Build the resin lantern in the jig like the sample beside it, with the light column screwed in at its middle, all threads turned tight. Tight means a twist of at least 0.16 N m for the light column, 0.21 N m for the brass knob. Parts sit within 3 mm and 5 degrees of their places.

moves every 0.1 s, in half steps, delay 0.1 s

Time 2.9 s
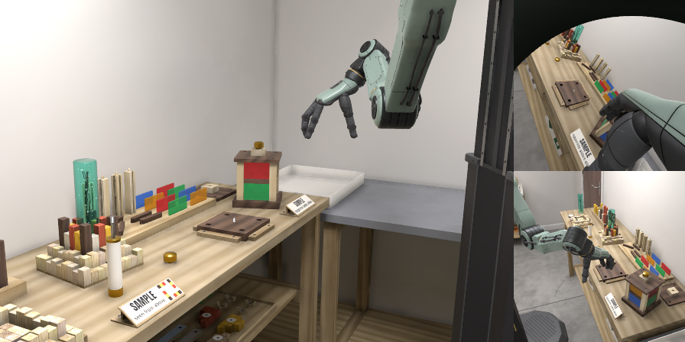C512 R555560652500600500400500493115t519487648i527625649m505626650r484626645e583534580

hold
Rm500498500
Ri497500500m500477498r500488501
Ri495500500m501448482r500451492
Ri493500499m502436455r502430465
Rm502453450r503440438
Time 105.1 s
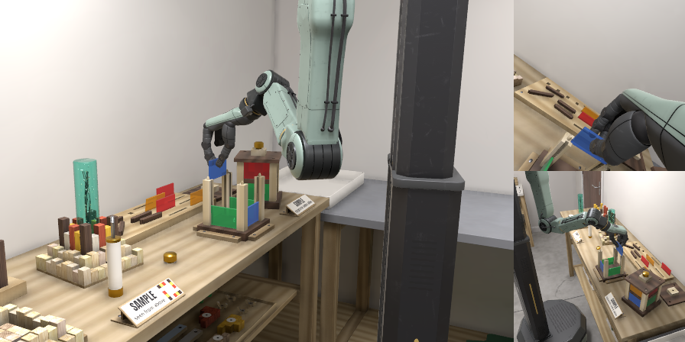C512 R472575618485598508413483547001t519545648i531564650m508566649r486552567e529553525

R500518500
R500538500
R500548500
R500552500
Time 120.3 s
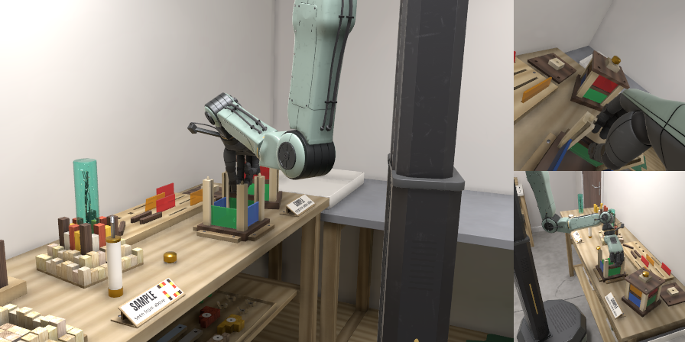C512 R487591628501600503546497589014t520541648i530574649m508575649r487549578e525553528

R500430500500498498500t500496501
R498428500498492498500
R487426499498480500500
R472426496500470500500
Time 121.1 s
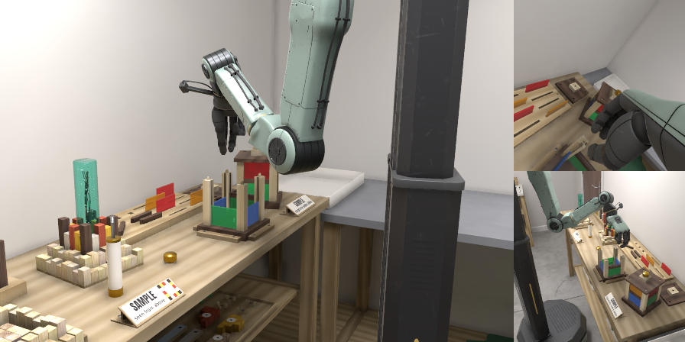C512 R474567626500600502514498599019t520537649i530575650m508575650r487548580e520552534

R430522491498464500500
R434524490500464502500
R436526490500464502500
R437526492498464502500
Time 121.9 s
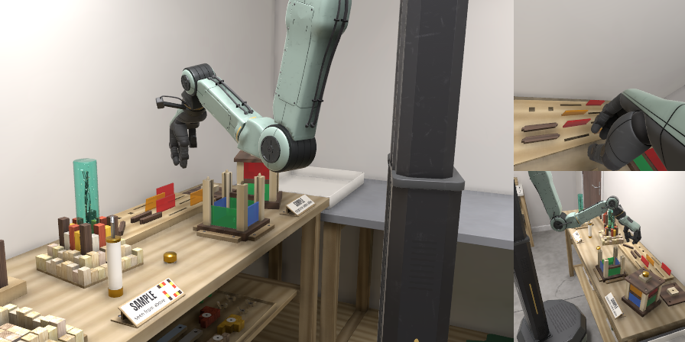C512 R444577622500600501458499591019t520537649i530575650m508575650r487548580e515551536

R437526492500464500500
R435526492500464502500
R437530492498464502500
R439538491498464502500
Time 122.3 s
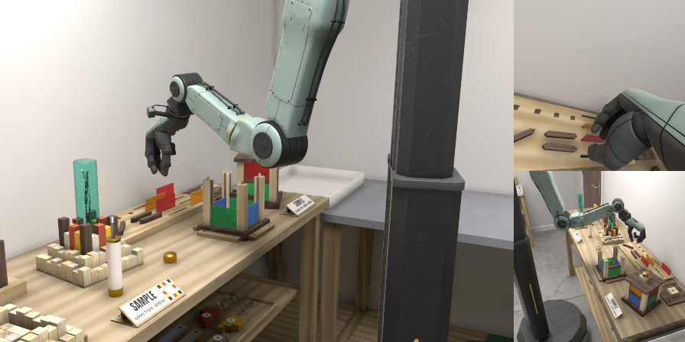C512 R430583620500600501435500576019t520537649i530575650m508575650r487548580e511549540

R443550493500464502500
R451562493500464502500
R464576494498466500500
R477580497498468500500
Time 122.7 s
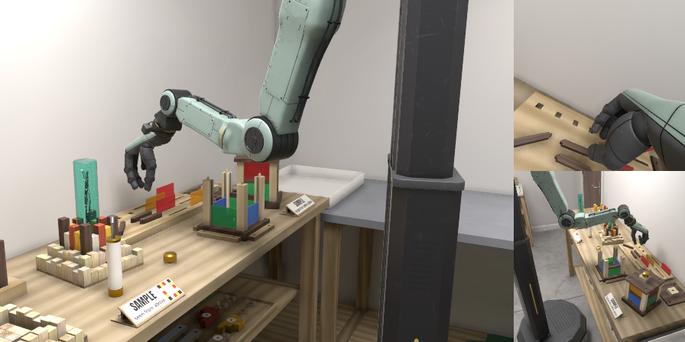C512 R419597619501600500416501555019t520537649i530575650m508575650r487548580e506547545

R489570498500476502500
R498552500500488502500
R502530500500496502500
hold
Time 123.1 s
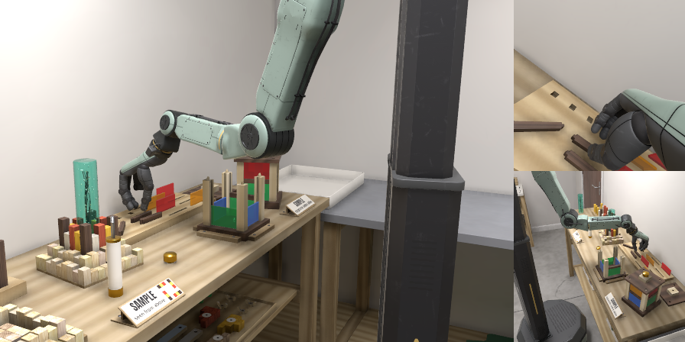C512 R417608619500600500410500544019t520537649i530575650m508575650r487548580e505546547

hold
hold
R502512500
R502524498498500500500
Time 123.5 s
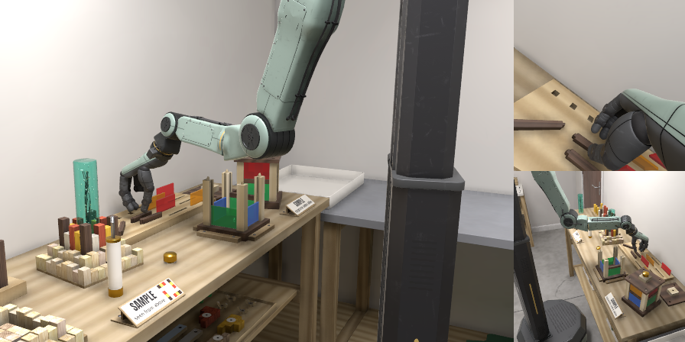C512 R417609619500600500410500545019t520537649i530575650m508575650r487548580e505546546

R502526498
R500520500
R500512500
hold
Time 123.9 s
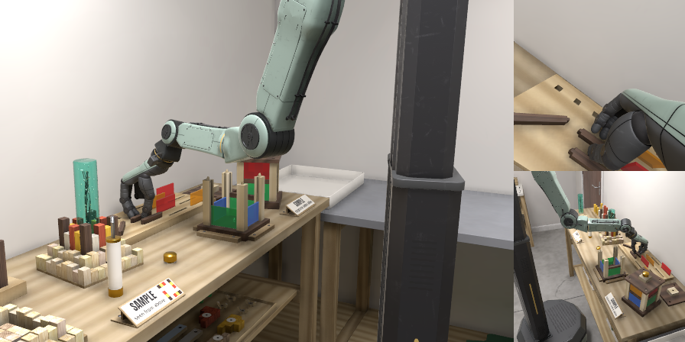C512 R418613618500600499410500545019t520537649i530575650m508575650r487548580e505546547

hold
Rt500504500i500496500m500497500
Rt500506500i500495500m500495500
Ri500495500
Rt500506500i500494500m500495500
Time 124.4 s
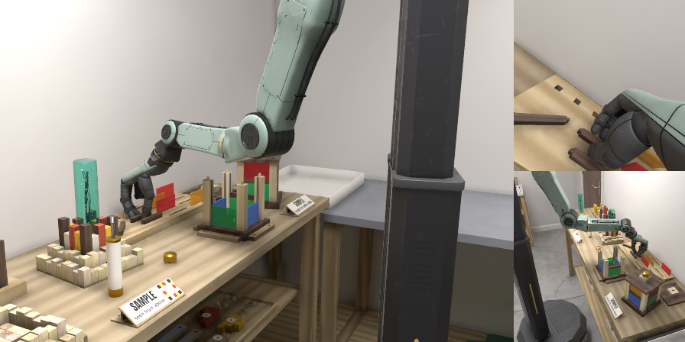C512 R418613618500600499410500545013t520539649i530571650m508571650r487548580e505546547

Rt500501500i500494500m500495500
Rt500505498i500498499m500499499
Rt501512496i499496498m500497498r500500498
Rt502519494i499494497m500495497r500500496
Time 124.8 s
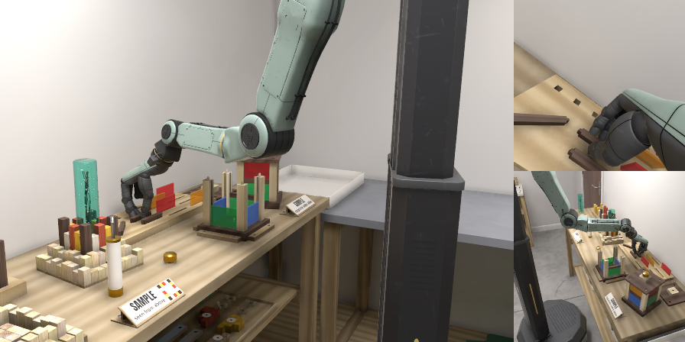C512 R417613618500600499410500545010t520540649i531568650m508569650r487548580e505546547

R500490500500502500500t502520494i498492497m499493497
R500470500500508500500i498491497m499492497r500500496
R502446500502516500500m499492496r500500497
R508428498502526500500r500500497
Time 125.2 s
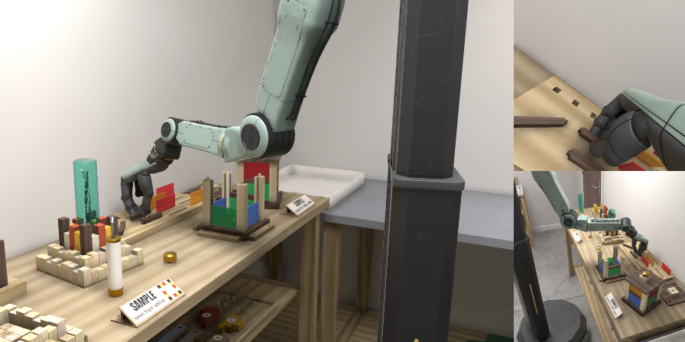C512 R418609618500600500413500549008t520543649i530569650m508570650r487548575e506547545

R516420496500534500500r500501497
R521422493500536500500
R529432491500538500500r500501497
R537440492500538500500
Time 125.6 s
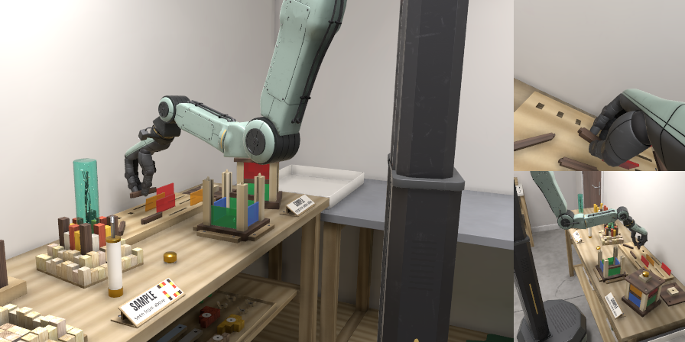C512 R422592617499600501428499569008t520542649i530569650m508569649r487549572e509549540

R545450490500536500500r500501497
R551458488500536500500
R557468487500538498500
R558474485500538498500r500501499
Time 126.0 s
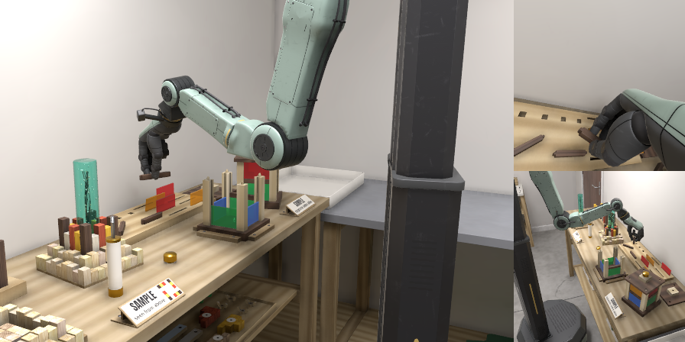C512 R432581615498600501451498587008t520542649i530569650m508569649r487550568e514551535

R558478485502538498500
R558480485502538498500
R560478486500536498500
R560478486500536498500
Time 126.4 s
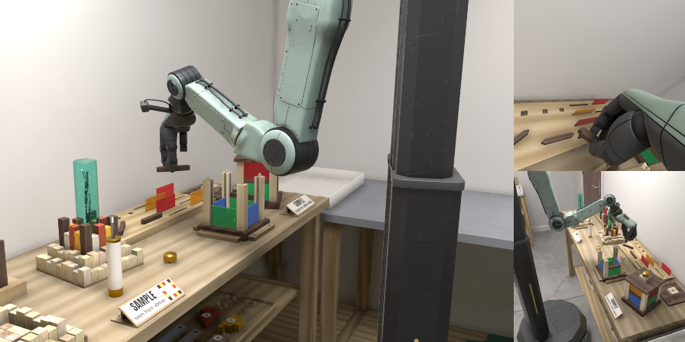C512 R445576612499600503478497597008t520542649i530569650m508569649r487551568e518552530

R560478486500538498500
R562478484500538498500
R564478483500536498500
R566478483500536498500
